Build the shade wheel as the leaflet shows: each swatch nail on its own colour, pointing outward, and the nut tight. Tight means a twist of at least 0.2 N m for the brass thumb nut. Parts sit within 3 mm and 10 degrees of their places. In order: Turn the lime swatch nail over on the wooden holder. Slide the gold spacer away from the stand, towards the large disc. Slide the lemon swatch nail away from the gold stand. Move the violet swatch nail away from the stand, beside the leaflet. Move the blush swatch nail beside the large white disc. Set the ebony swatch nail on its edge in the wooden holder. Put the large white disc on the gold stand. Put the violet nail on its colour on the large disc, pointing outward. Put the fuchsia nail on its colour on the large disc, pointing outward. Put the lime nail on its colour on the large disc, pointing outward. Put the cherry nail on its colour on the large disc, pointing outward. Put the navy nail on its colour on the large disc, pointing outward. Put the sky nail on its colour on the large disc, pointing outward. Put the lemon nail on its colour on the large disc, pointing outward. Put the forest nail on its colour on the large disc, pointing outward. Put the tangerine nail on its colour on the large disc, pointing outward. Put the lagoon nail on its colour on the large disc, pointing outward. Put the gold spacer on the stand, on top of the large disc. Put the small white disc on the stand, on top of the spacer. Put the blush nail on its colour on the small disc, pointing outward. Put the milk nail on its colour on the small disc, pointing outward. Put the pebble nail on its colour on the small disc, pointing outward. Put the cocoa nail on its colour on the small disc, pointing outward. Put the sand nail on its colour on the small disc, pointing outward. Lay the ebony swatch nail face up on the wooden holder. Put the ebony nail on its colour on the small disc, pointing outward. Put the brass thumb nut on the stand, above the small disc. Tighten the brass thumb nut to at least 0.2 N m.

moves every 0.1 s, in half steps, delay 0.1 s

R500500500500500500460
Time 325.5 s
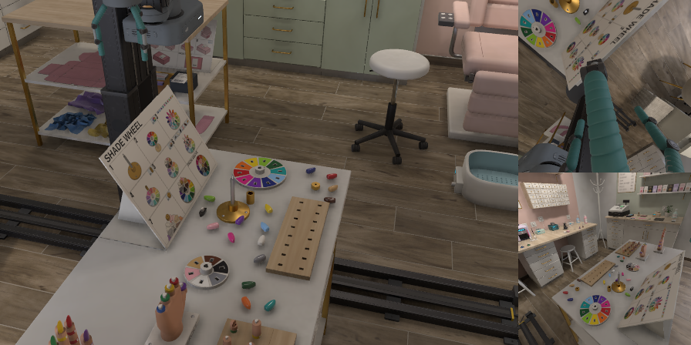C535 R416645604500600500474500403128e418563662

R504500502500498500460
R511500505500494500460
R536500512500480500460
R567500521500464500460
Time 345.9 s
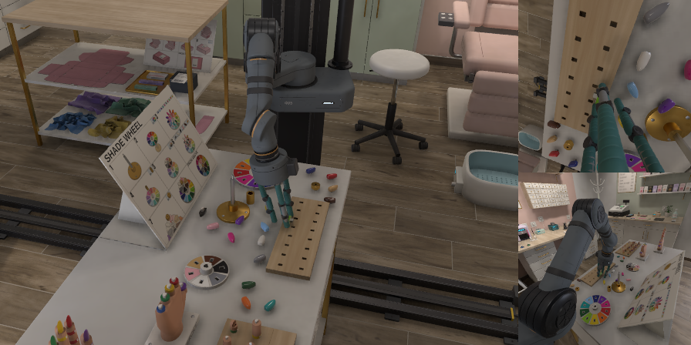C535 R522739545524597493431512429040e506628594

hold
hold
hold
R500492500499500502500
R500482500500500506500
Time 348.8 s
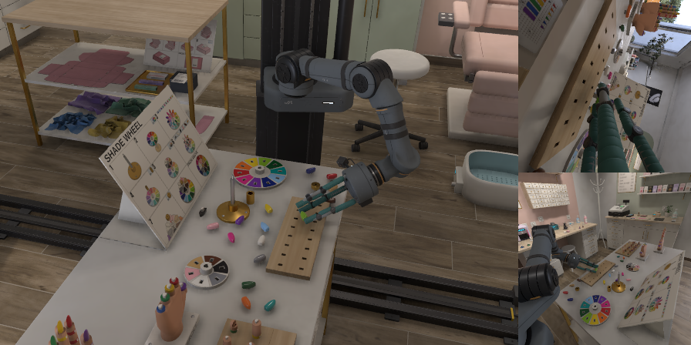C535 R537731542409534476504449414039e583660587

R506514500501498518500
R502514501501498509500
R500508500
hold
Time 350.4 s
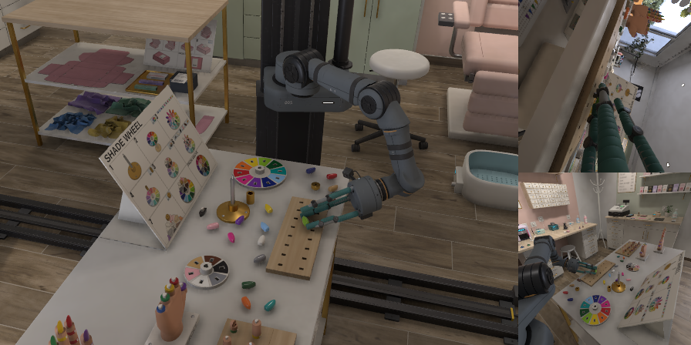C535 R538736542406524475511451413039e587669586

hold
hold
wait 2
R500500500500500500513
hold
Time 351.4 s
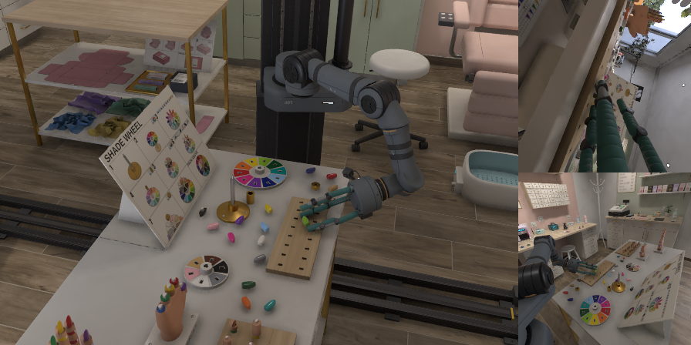C535 R538736542406524475511451413053e587669586

R512496503
R510488502
R500476500501500498485
R483462495504500491500
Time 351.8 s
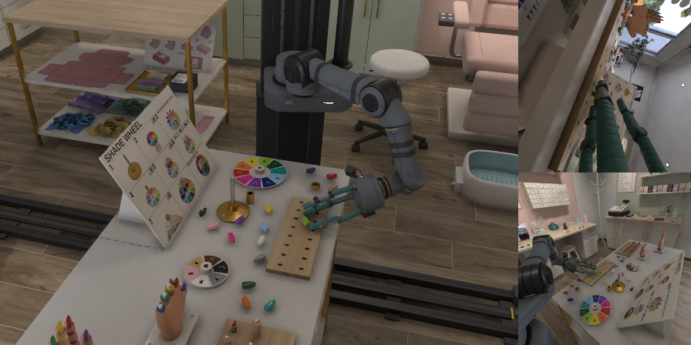C535 R539733542406525475510451413053e587666587

R467452491505500483500
R450456490506502474500
R441470491508502469500
R439486495510502465500
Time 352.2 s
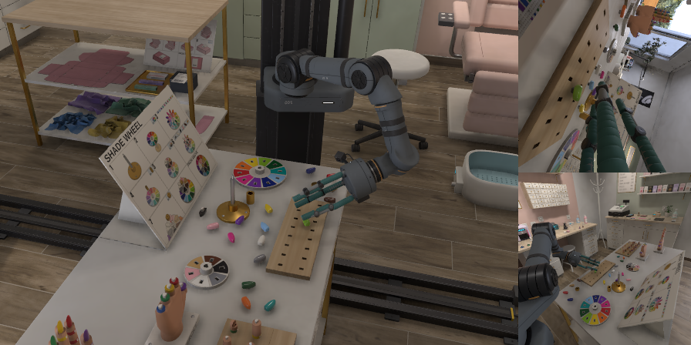C535 R530724540412542476502454411040e574646587

R442498498510502465500
R445502503510502465500
R447504509511500463500
R451504515511500463500
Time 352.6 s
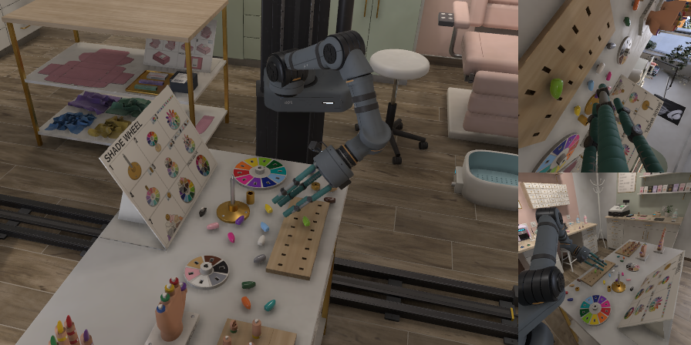C535 R518724541427565480491462408038e554631589

R456504519511502463500
R460502525511502463500
R460502529511500463500
R463504537511500463500
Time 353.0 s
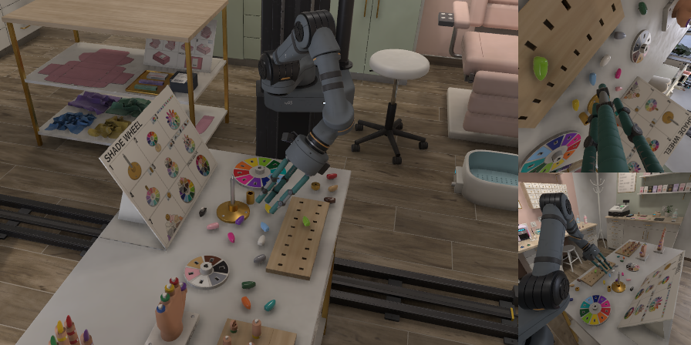C535 R509725546447583486482472406038e536621595

R468504541511502463500
R473502545511502463500
R475502550511500463500
R477504557511500463500
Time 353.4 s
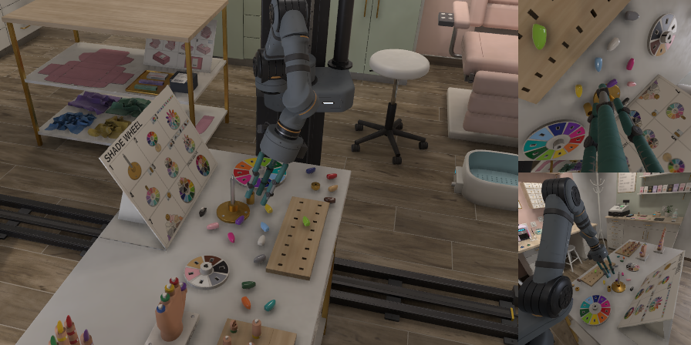C535 R503726555471595492476485404038e520614603

R481508563511502461500
R487518559510500465500
R491532555508500471500
R495536539506500479500
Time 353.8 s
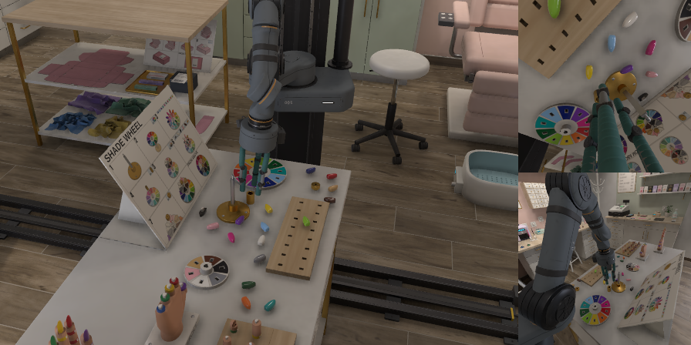C535 R499729568495600498474496404038e507612609

R499532523505500489500
R500520511
R500508504
hold
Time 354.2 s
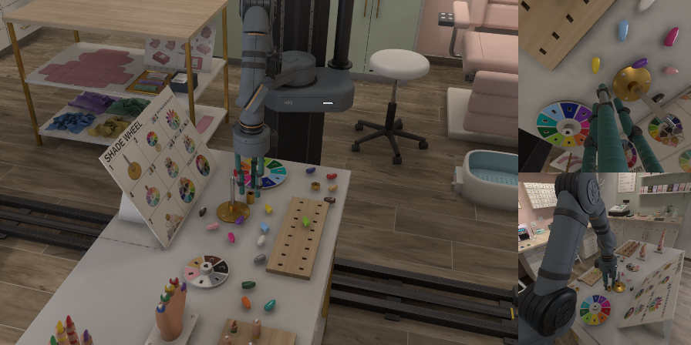C535 R499734571499600499474499404038e504614607

R500500500
R500500500501500498500
R500508500
R496518498
R498522499
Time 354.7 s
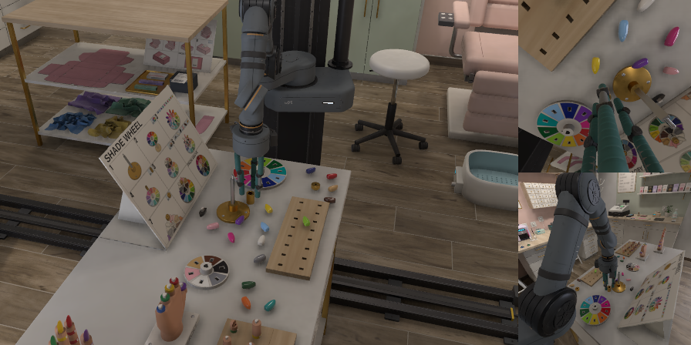C535 R499735571500600500474500404038e503615606

R498522499500500500462
R500516500
R500508500
hold
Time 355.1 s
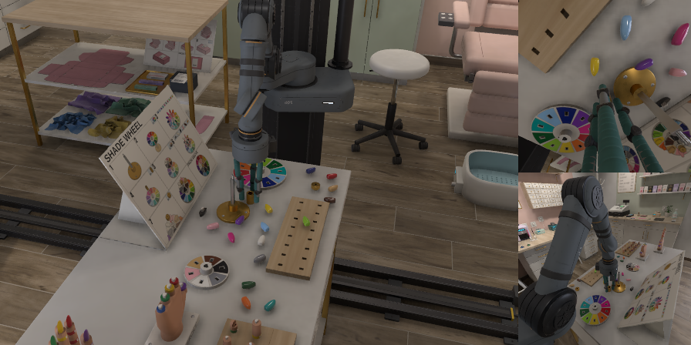C535 R499739570500600500473500404029e503617604

hold
hold
hold
hold
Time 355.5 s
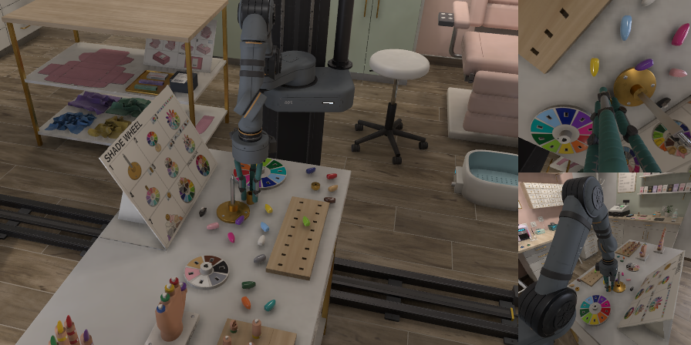C535 R499739570500600500474500404023e503617604

R503494503
R509488506
R522484515
R536486523502500501500
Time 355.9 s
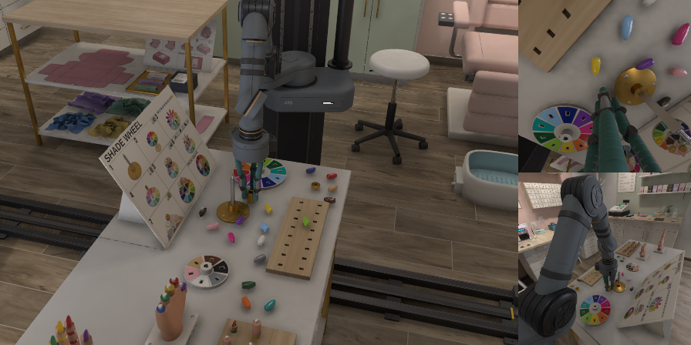C535 R500738571500600500473500404023e504615606

R543494528
R541502527
R526508517
R510510508
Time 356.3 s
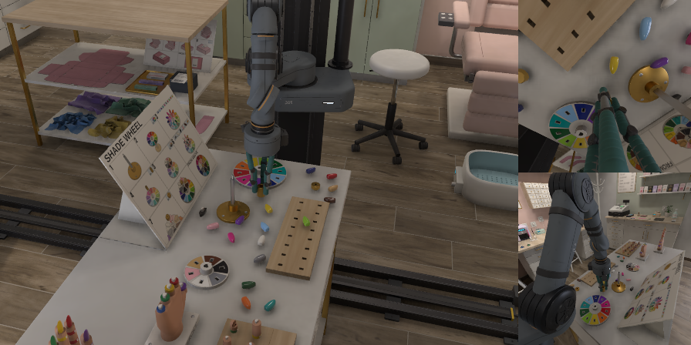C535 R508737577500600500474500404023e510613608

hold
R500502500
hold
hold
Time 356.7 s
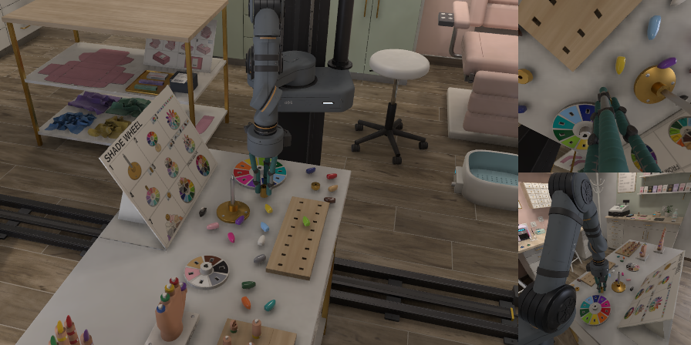C535 R509738577500600501473501404023e509613607

R500502500
R500506500
R500510500
R500508500
R500500500
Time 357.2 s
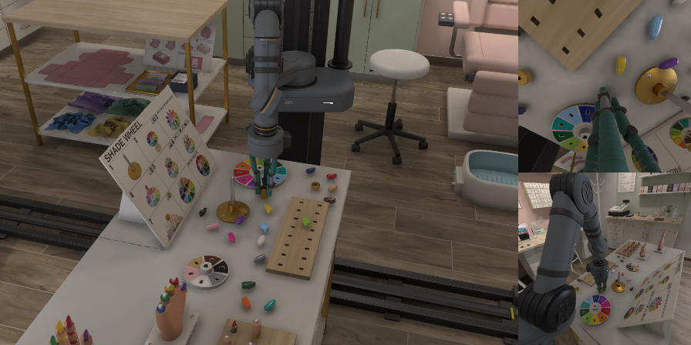C535 R509739577500600501473501404023e509614606

hold
hold
hold
hold
hold
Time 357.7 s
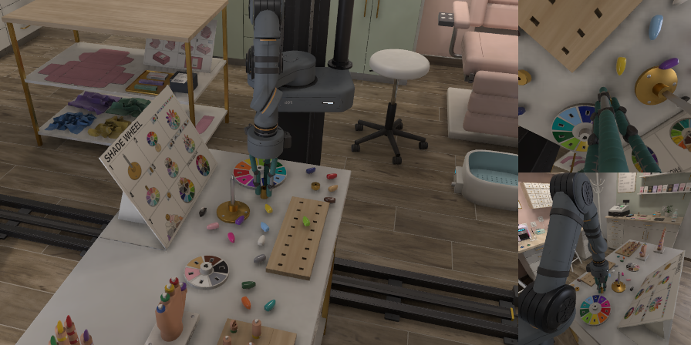C535 R509739577500600501473501404023e510614606

R500500500500500500511
hold
hold
hold
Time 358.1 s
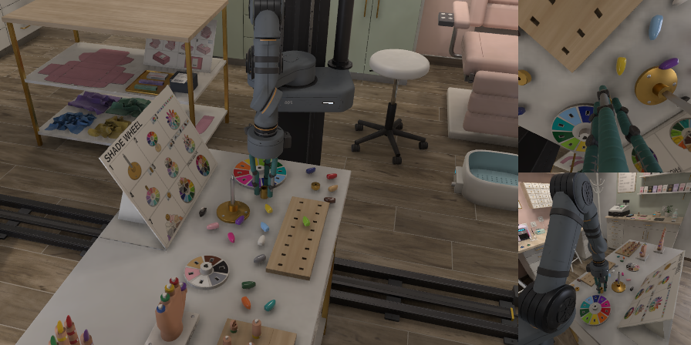C535 R509739577500600501473501404034e510614606

hold
R500494500
R500484500
R499474497500502500500
R500466494500504500497
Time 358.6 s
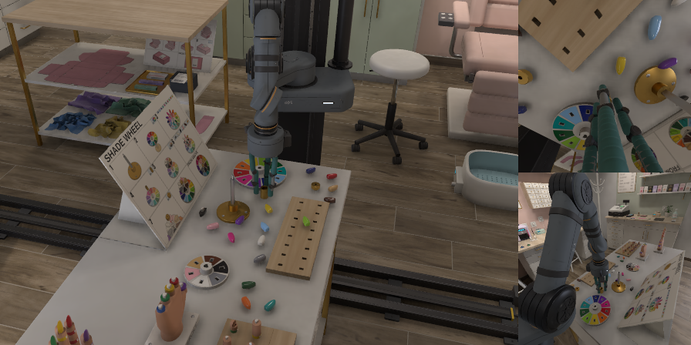C535 R509737577500600501473500404034e510612608

R505468476500514500500
R510478450500526500500
R514496434500534500500
R513514430499536502500
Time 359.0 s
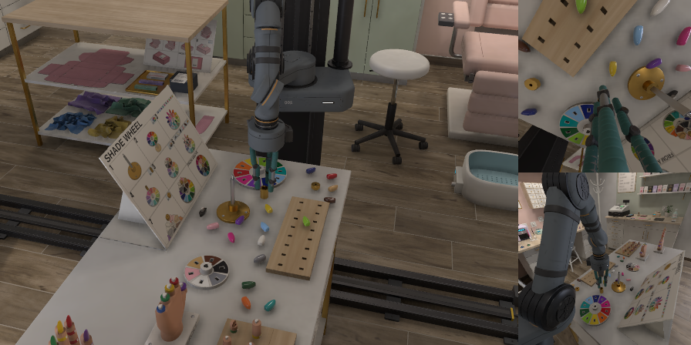C535 R510731570500600500460500408031e511613606

R511520440499532502500
R510520454498524499500
R507514473498514499500
hold
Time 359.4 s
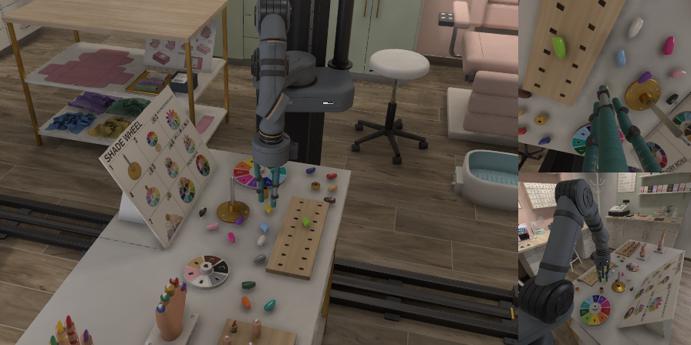C535 R513735559500600501442501419031e514618598

hold
hold
hold
R496510498500496500500
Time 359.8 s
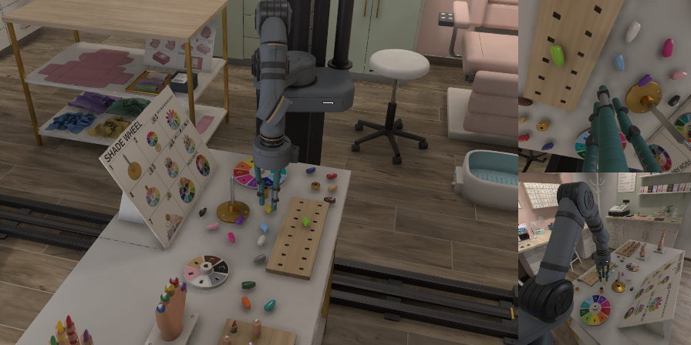C535 R513735558500600500441500419031e514618598

R496518498500492500500
R496522498
R498522499500498500469
R500514500
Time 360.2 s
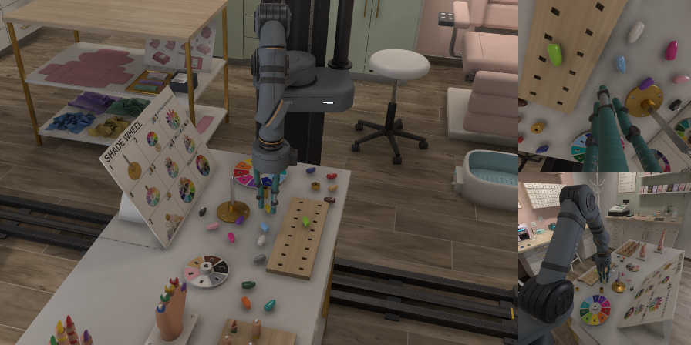C535 R512739558500600500444500417031e513621595

R500506500
hold
hold
hold
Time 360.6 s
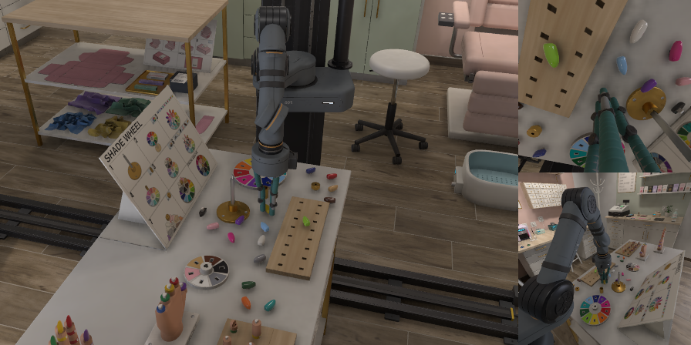C535 R512740558500600500444500417020e513621595

hold
hold
R506496507500502500500
R512490513
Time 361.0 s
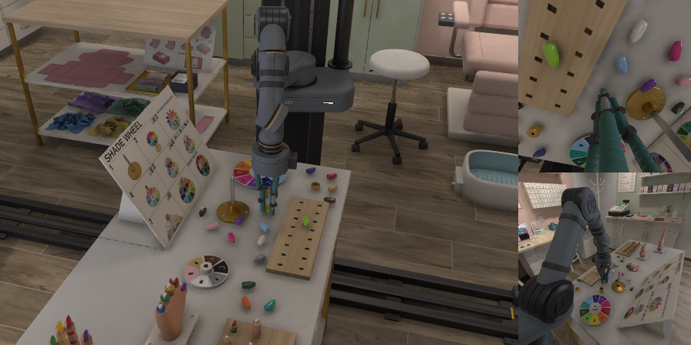C535 R512740558500600500444500417019e513621595

R518486520499504502500
R520486525500506500500
R521494523
R518502520500502500500
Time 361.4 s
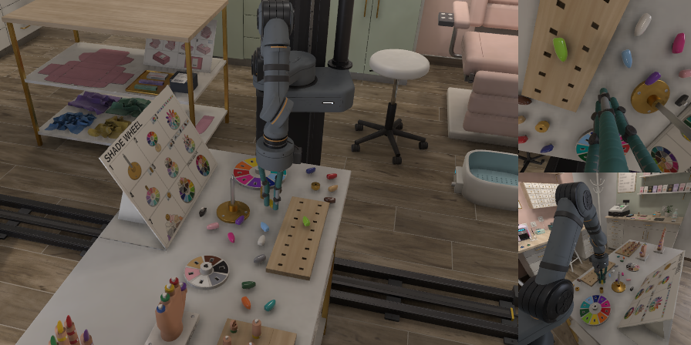C535 R516738562500600500441499419019e516617599

R510508513
R503508503
R500504500501502498500
hold
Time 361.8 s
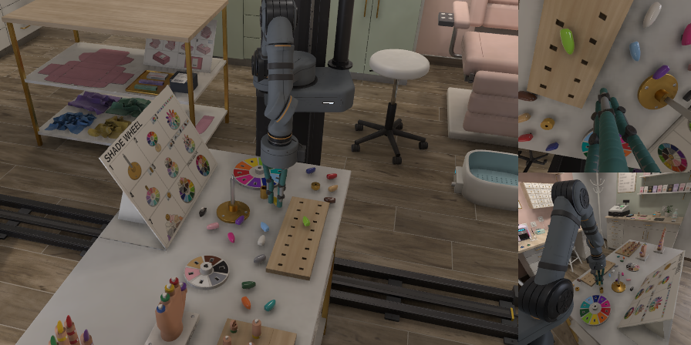C535 R518739564500600500440500420019e517617599

R500500500500500500500
hold
hold
hold
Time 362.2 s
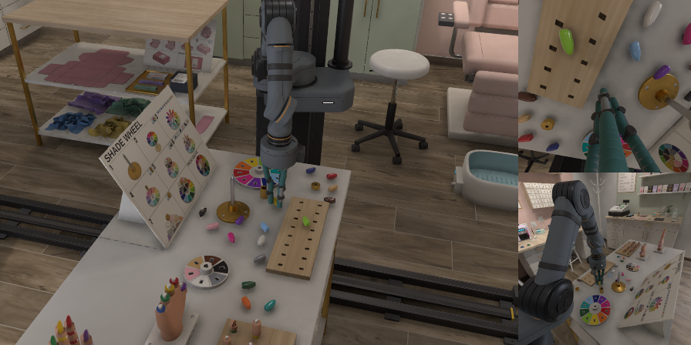C535 R518739564500600500440500420019e517617599

R500506500
R500510500
R500512500
hold
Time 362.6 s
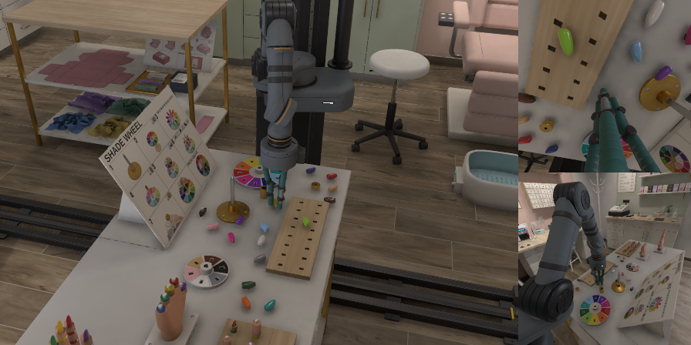C535 R518740564500600500440500420019e517618598

R500500500
hold
hold
hold
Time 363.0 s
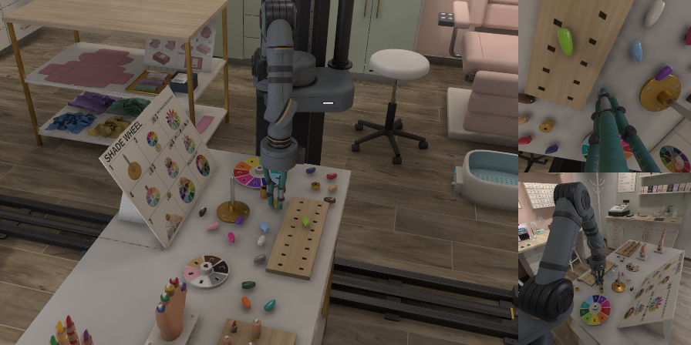C535 R518740564500600500440500420019e517618598

hold
hold
R500500500500500500511
hold
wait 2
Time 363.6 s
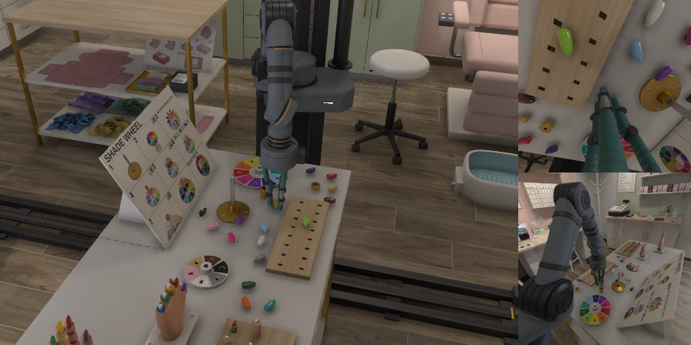C535 R518740564500600500440500420030e517618598

R500498500
R500490500
R497480497500502500500
R493470475500516500500
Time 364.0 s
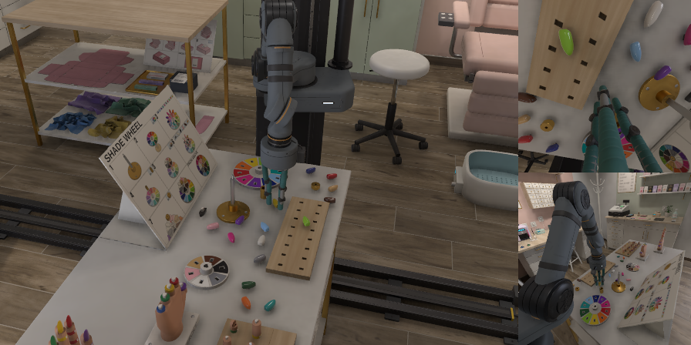C535 R518738564500600500440500420030e517617599

R483468452500534500500
R464478429500560500500
R442492418500580500500
R417502432500588500500
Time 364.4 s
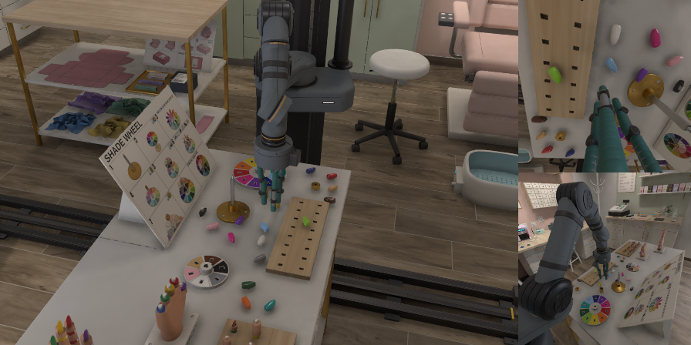C535 R510733550500600500413500451030e513620594

R404508455499584502500
R413508480497566501500
R435508495497544501500
R468506500497522501500
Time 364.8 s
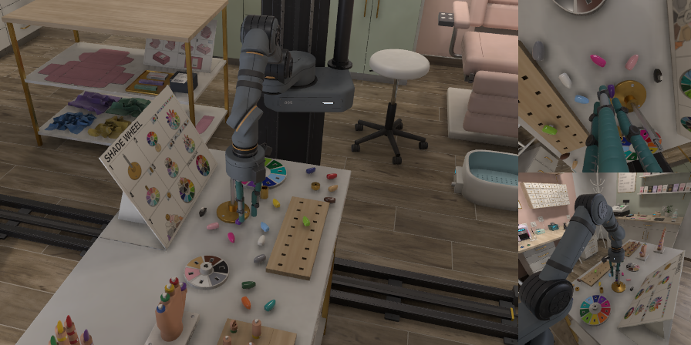C535 R493735545501600500400501499030e504626590

R489502500499506502500
R500500500
hold
R500502500
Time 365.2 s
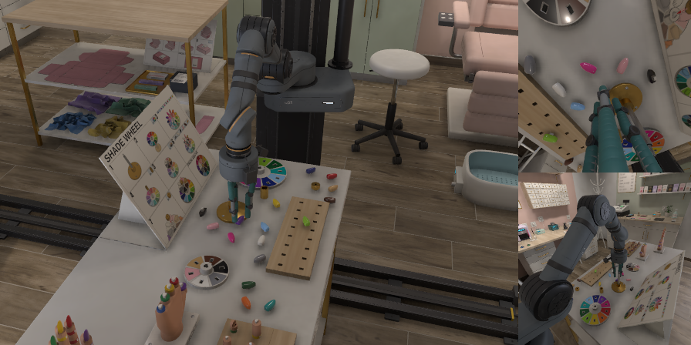C535 R491735545500600500400500502030e503626590

R497510501
R497520501
R497524501
R497522501500498500470
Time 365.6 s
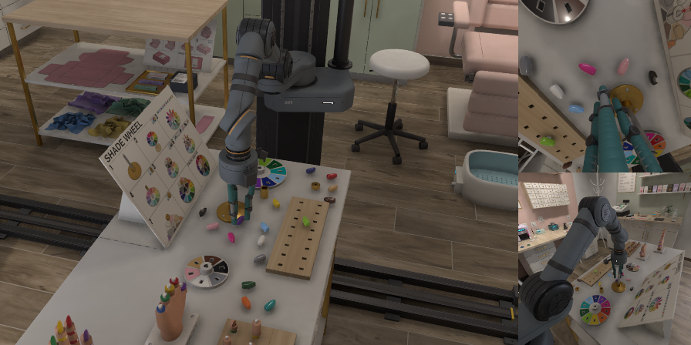C535 R491739545500600500400500502030e503628589

R500514500
hold
R502506496498500499500
R501504498
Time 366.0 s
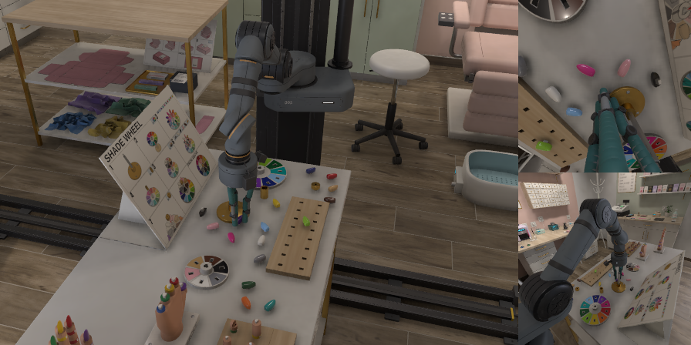C535 R491740545500600500400500501020e502629589

hold
hold
hold
hold
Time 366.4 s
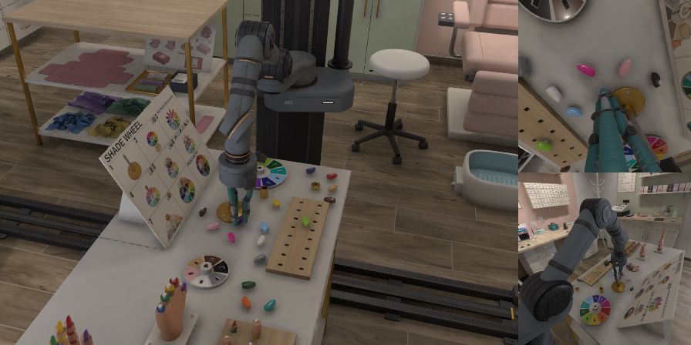C535 R491740545500600500400500501019e502629589

R495492496
R486478492
R455464478
R426458464
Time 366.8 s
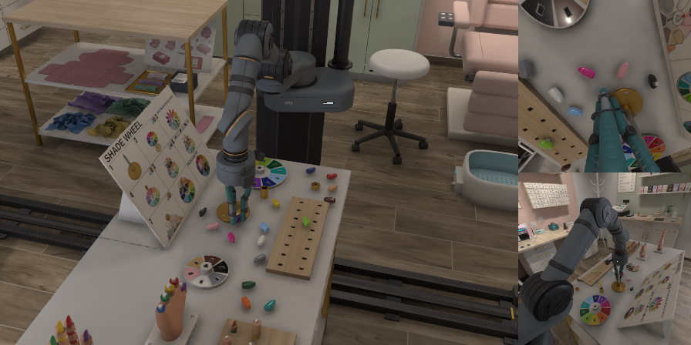C535 R487736543500600500400500501019e500628589

R407472452500502500500
R404492448
R413514454
R427530462
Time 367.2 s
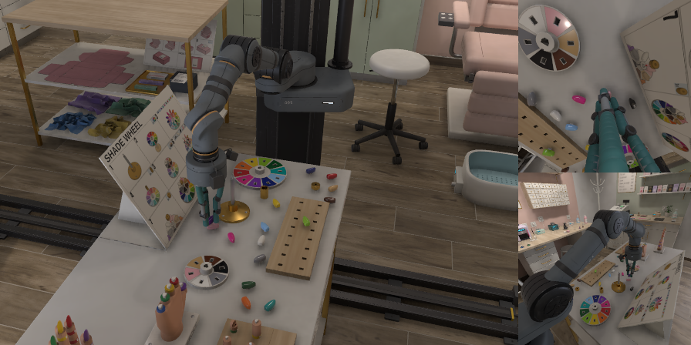C535 R467733533500600500400500502018e490642584

R454536475
R481530488
R498516495499500502500
hold
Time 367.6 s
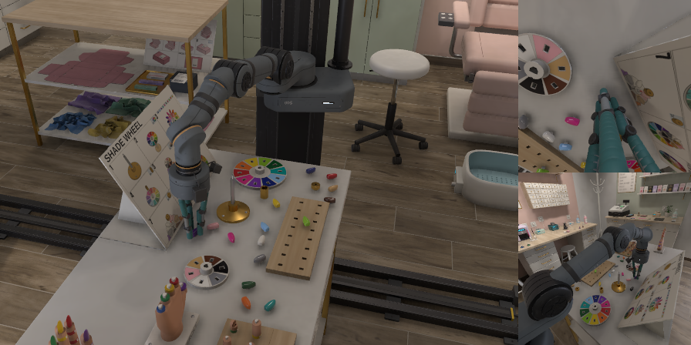C535 R461739530500600500400500502018e487653582

hold
hold
R500502500
R500508500
R500512500
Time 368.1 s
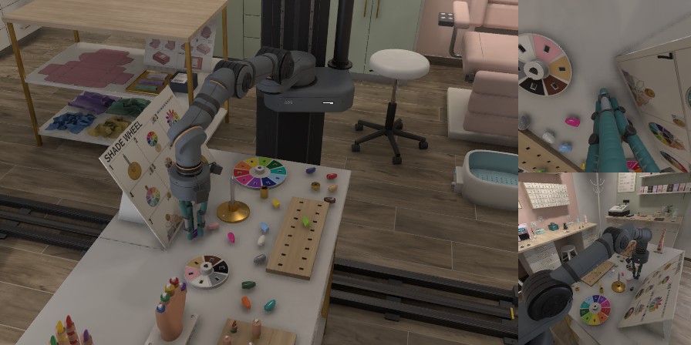C535 R461739530500600500400500502018e487654581

R500512500
R500500500
hold
hold
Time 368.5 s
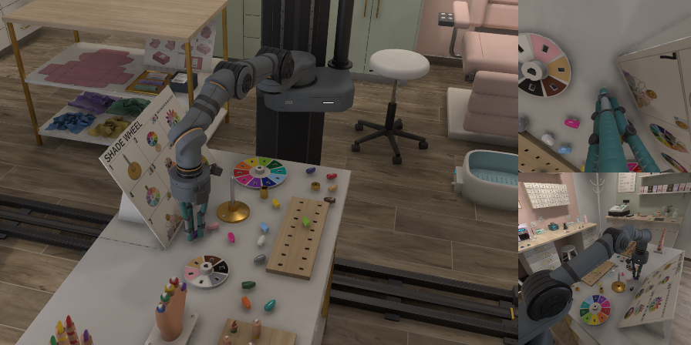C535 R461740529500600500400500502018e487654581

hold
hold
hold
R500500500500500500511
hold
